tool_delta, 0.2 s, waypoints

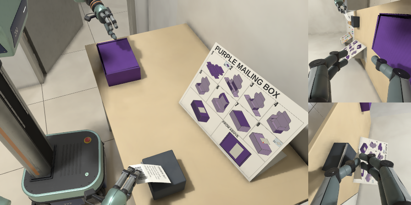R -60 671 300, 39 35 85, 14 -94 31, 0, tips 0 -6 144, 12 7 146, -12 6 146. L -185 628 957, 52 32 -80, -9 94 32, 53, tips 0 35 146, 12 -34 146, -12 -34 147. Base. Camera 1623, -1 76 65, 100 1 0

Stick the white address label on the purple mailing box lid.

R500500500t500508497i500492497m500492496 L501500500500500500499i500500500m500500500 B500500500
